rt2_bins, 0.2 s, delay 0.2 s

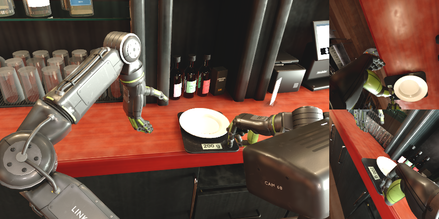R 396 -41 1132, 19 28 -94, 74 59 32, 0, tips 21 45 80, 17 48 124, 6 44 75, -10 40 67, -22 38 60. L 439 190 1237, 27 -74 -62, 21 -58 78, 73, tips 15 -3 124, 21 -90 126, 4 -91 126, -13 -91 121, -28 -92 108. Camera -146 256 1628, 83 -13 -55, -14 -99 3

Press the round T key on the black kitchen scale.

0 125 126 153 128 128 128 255 128 128 128 128 129 129 128 128 128 128 128 128 128 128 128 128 128 128 128 128 128 62 128 128 128 128 128 128 128 128 128 128 128 128 128 128 128
